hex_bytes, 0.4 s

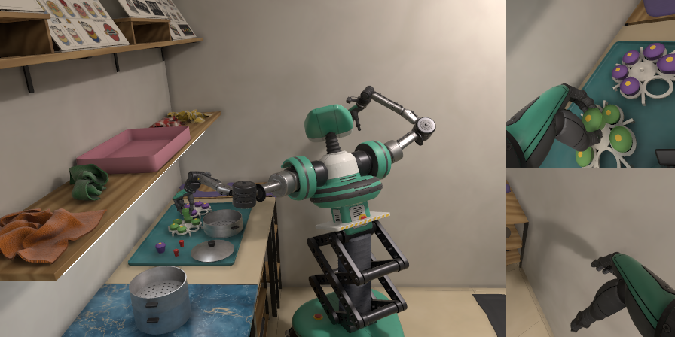R 501 541 2257, 0 100 1, -41 -1 91, 96, tips 15 -12 123, 21 106 124, 4 106 125, -13 107 122, -28 104 102. L -385 797 1861, -2 100 0, 84 2 -54, 34, tips 15 -21 124, 24 -69 126, 6 -70 125, -10 -41 57, -21 -41 52. Base. Camera 885, -2 31 95, 100 8 0

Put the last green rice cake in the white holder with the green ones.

8008008008008008000008008008008008008008008008008008008008008008006A5A968E87F77FF87FCD08008008008008008008008008007F47F67FB7FC7F57F4800800800
